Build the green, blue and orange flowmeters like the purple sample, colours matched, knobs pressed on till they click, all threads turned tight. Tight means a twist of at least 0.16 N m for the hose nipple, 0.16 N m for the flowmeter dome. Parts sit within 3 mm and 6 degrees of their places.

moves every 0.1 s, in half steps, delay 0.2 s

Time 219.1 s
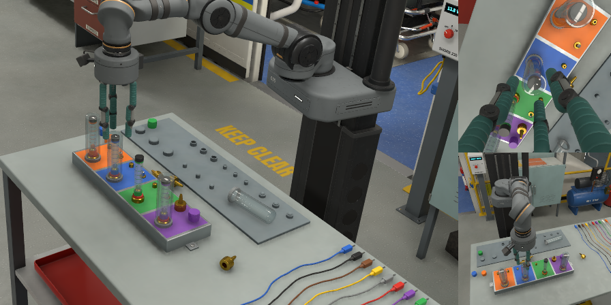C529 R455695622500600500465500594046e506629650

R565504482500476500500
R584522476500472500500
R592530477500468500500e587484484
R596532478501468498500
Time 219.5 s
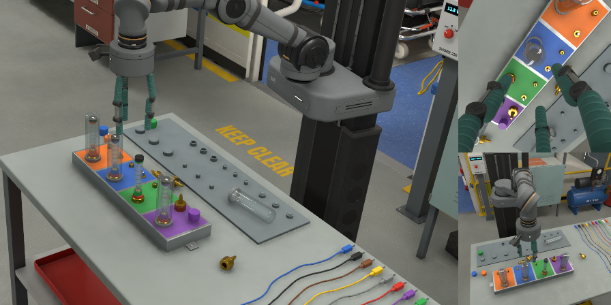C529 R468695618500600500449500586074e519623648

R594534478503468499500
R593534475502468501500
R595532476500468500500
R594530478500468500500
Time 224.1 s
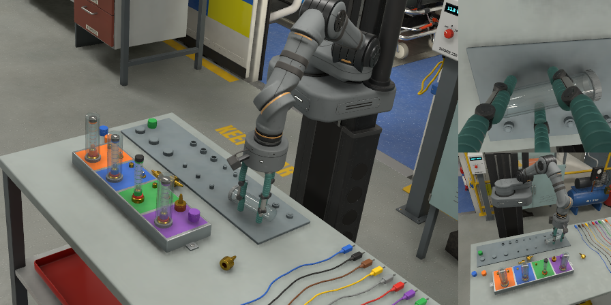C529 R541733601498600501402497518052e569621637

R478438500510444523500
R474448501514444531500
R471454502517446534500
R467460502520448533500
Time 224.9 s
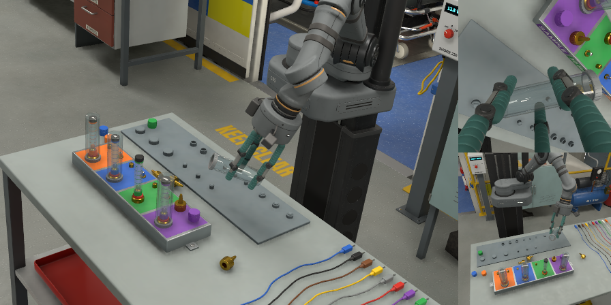C529 R529711602456589506427468439052e581609640

R461474500537456533500
R459476502539458532500e507512475
R457476501542462531500
R455476500544464531500
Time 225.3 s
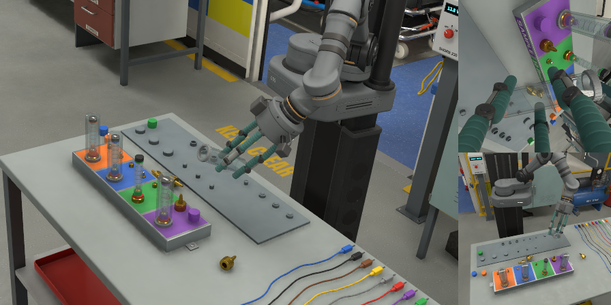C529 R520705602433573509461475411052e584611636

R460476500548466531500
R461476500548470531500
R460476500551474530500
R459476502553476529500
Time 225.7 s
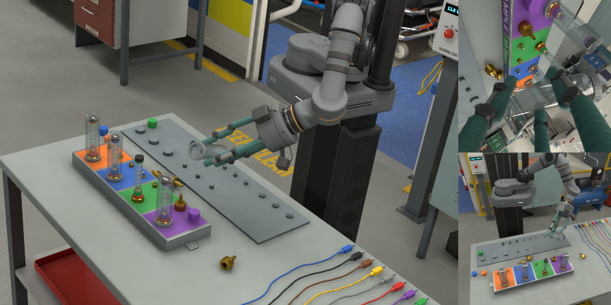C529 R511700602415551511489503401052e584617630

R459474502555478529500
R461474502555482529500
R461474500556486528500
R460474500558490526500
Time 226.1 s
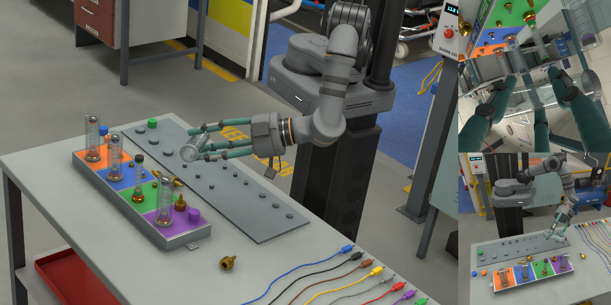C529 R502694602404526513499542409052e581625623

R457476501559492518500
R456476503563494509500
R454474502565494499500
R455474500564496494500
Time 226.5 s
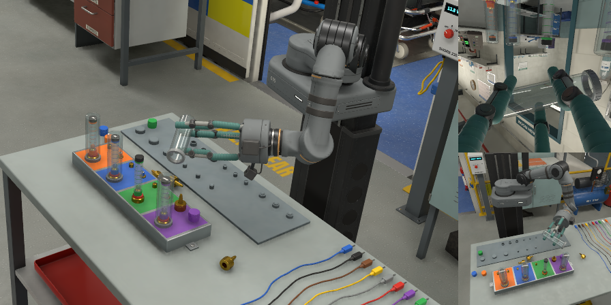C529 R493689602401506513496578438052e574632618

R454476502563498492500
R452476501564496490500
R455476500564496490500
R456476503563496492500
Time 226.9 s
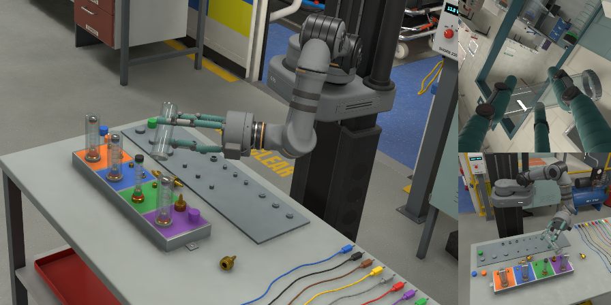C529 R482683602401505513503598483052e566629620

R455478500563496492500
R460484500563496492500e477498510
R472500500552498494500
R487514501540498496500
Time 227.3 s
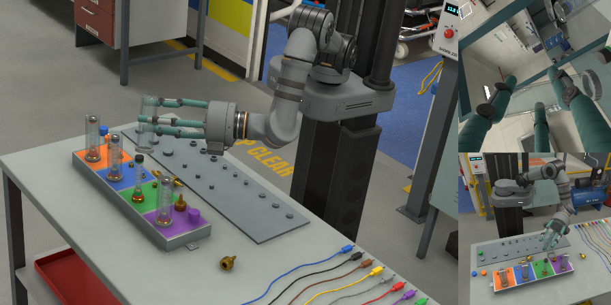C529 R472679602401505513509595531052e560626622

R496512500522498498500
R498504499507500498500
hold
hold
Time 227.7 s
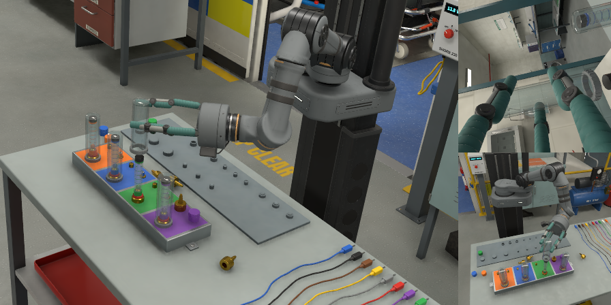C529 R471681602401504513510587549052e558628622

R502512501
R502528501
R501544498
R501558498
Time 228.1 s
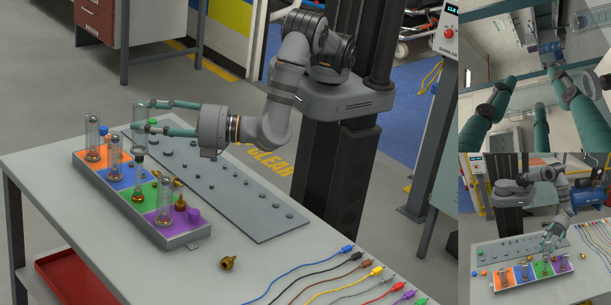C529 R471684603401505513510587548052e558630620

R500566500
R500566500
R500566500501498498500
R500564500
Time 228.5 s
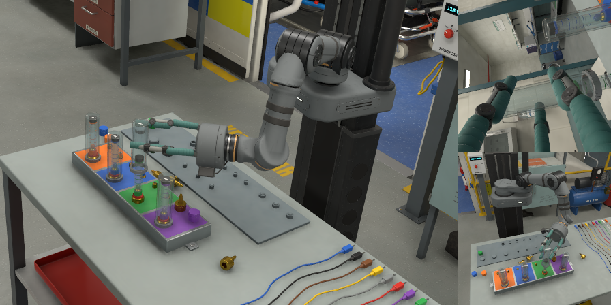C529 R471698602401504513510587548052e555642616

R500554500
R500538500
R500520500
hold
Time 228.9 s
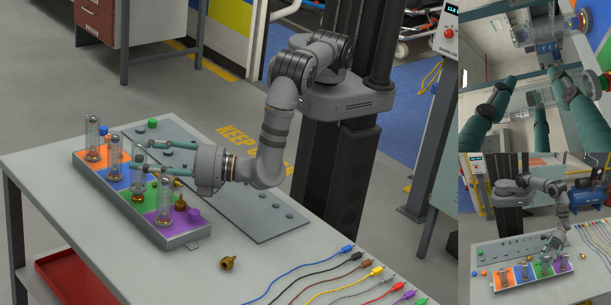C529 R471709602401505512510587549052e554652614

hold
hold
R500506500
R502514501
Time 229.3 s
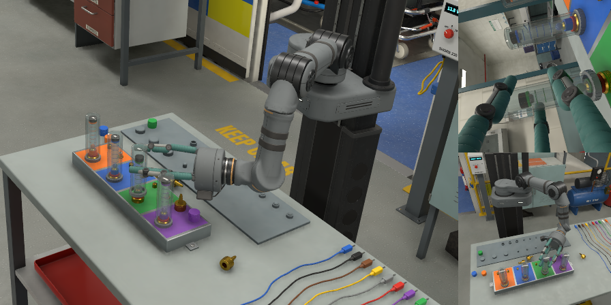C529 R471710602401505512510587549052e554652614

R502516501
R500516500
hold
hold
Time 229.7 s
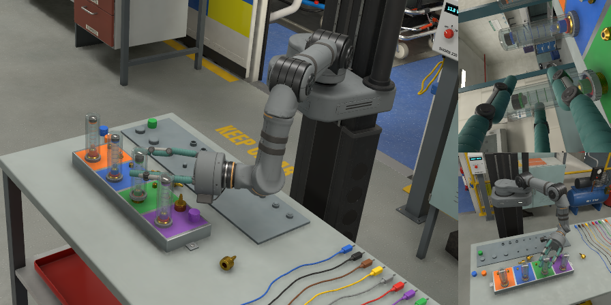C529 R471713602401505512510587549052e553655613

hold
R500500500500500500518
hold
hold
hold
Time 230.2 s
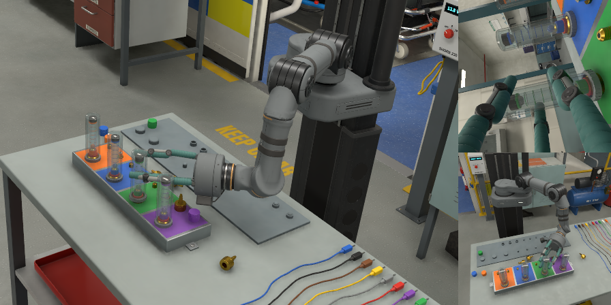C529 R471714602401505512510587549054e553656613

hold
hold
R500500500499500491500
R500496500497500473500
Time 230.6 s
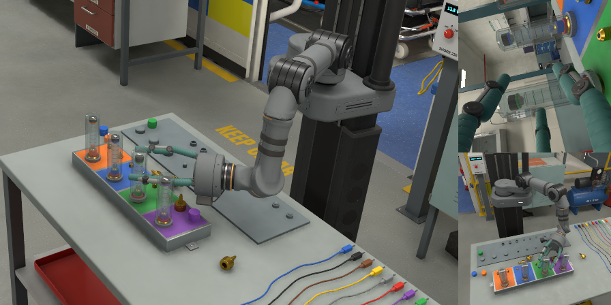C529 R471714602401505512510587549070e553656613

R499492502494502455500
R500492504491502443500
R501494503491502439500
R502494501492500437500
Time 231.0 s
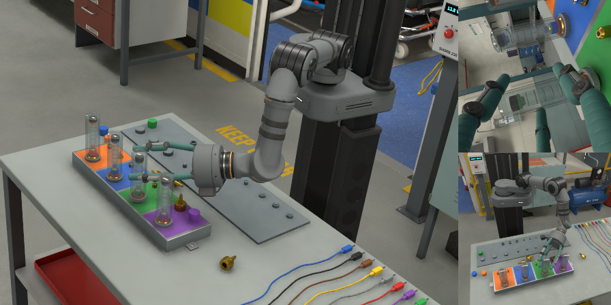C529 R471713602405529512531583546070e553635619

R503492497491500443500
R501492496493500457500
R500494496494500466500
R499496497495500468500
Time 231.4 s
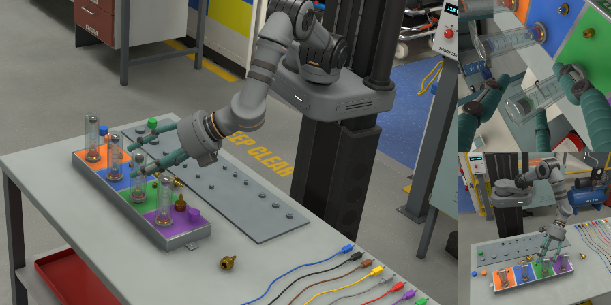C529 R471711603426566510563565542070e547618630

R499496497497500469500
R498496499496498466500
R498496499496498466500
R498496499495500468500
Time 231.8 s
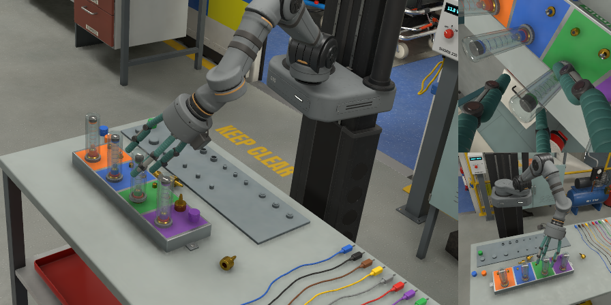C529 R472709602444582507577549540070e539613636

R499498497495500462500
R500496496494500448500
R498494495491500443500
R498494493491500450500
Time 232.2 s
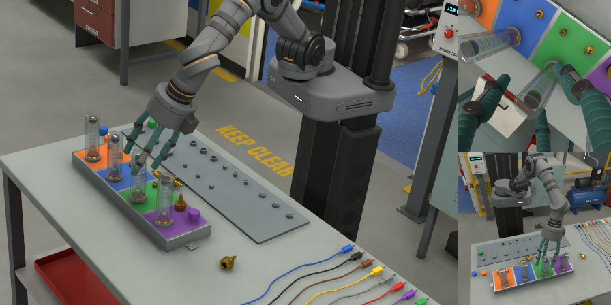C529 R471708601468595504588528539070e526615640

R502496494494498466500
R506500496496498483500
hold
hold
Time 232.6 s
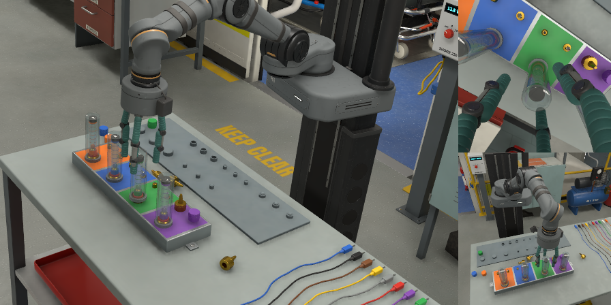C529 R471706600498600500592502539070e513624642

hold
hold
R497500501503500499473
hold
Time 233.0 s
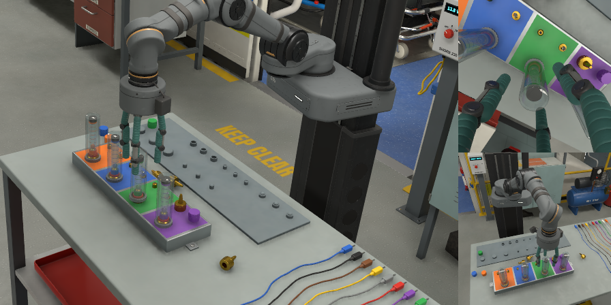C529 R471707600499600499592501539070e512624642

R500502500
R500502500500500500467
hold
hold
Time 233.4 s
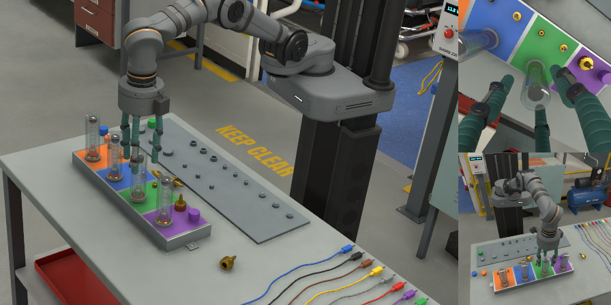C529 R471707600500600500592500539052e512625642

hold
hold
hold
R499500502500508500494
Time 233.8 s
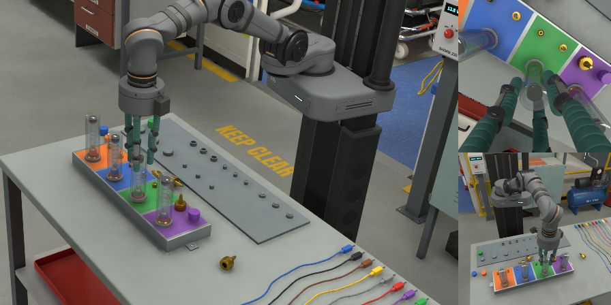C529 R471707600500600500592500539036e512625642

R499500502500546500500
R500500500500586500500
R500500500500604500500
R499500502502608501500
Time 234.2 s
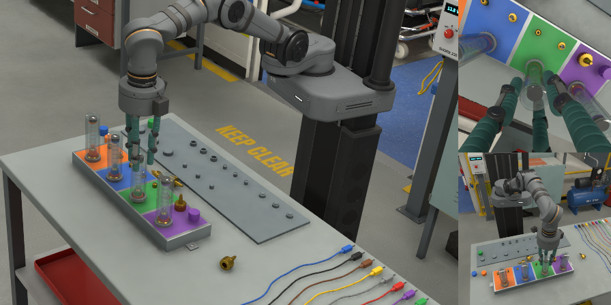C529 R471707600500600500599500516035e512625641

R499500502502608501500
R499500502502608501500e510514491
R499500502502608501500
R499500502502608501500
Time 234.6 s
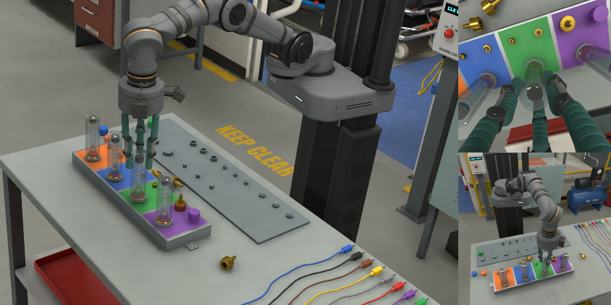C529 R471707600500600500579500438035e514627640

R499500502502606501500
R499500502502608501500
R499500502502608501500
R499500502502608501500e507522492
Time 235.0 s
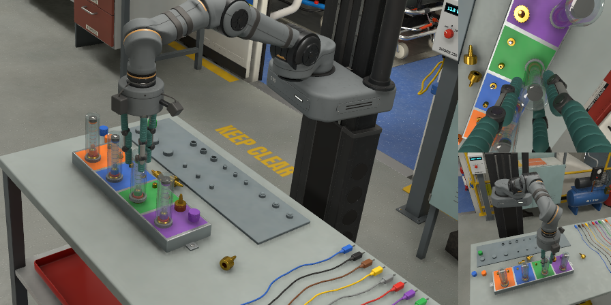C529 R471707600500600499509499400035e515629639

R499500502504608501500
R499500502504606501500
R499500502502606501500
R499500502502608501500
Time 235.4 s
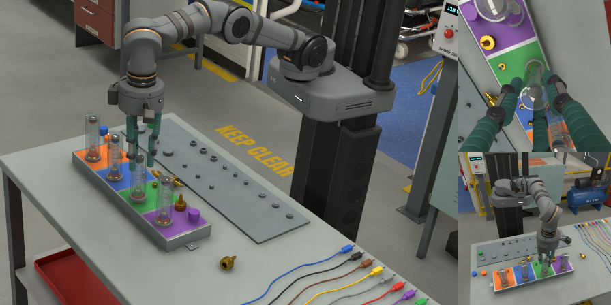C529 R471707600500600500432500426035e516633638

R499500502502608501500
R499500502502608501500
R499500502502608501500e500526494
R499500502502608501500
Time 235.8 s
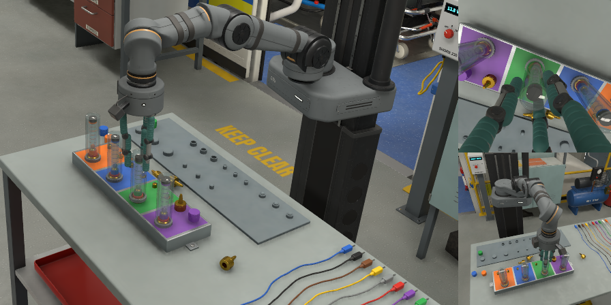C529 R471707600500600499400500499035e517637637

R499500502502606501500
R500500500502600501500
R500500500503562499500
R500500500503522499500
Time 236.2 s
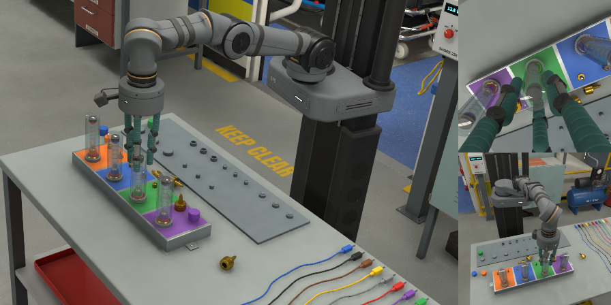C529 R471707600499600499431500572035e517642636

hold
hold
R500500500500498500510
R500500500500498500508
